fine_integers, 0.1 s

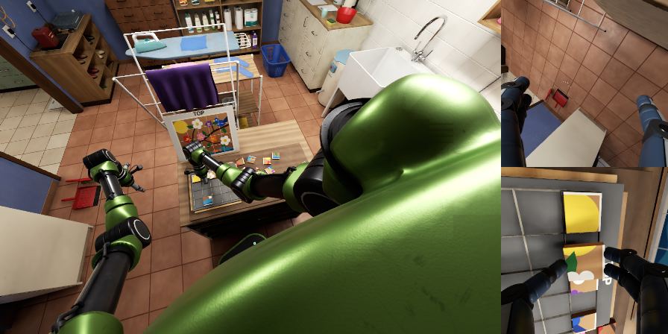R 591 -82 71, 24 -6 -97, 92 -30 24, 43, tips 0 -30 145, 12 31 146, -12 31 147. L 728 221 181, 48 0 -88, -88 0 -48, 126, tips 0 75 145, 12 -74 147, -12 -74 147. Base. Head -37 61. Camera 89 -38 955, 38 -29 -88, -60 -80 0
59142,-8181,7148,23847,17276,2404,4338,0,-2955,14511,1151,3109,14648,-1151,3078,14663,72790,22117,18109,-19425,19431,-4935,12610,0,7519,14542,1151,-7410,14652,-1152,-7410,14652,0,0,0,-6413,10687

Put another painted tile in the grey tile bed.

59917,-7772,6773,24712,16315,1686,2870,0,-2050,14277,1151,2419,14502,-1152,2301,14495,72769,22109,18127,-19415,19427,-4950,12610,0,7519,14542,1151,-7410,14652,-1151,-7410,14652,-5,-6,2,-6396,10685
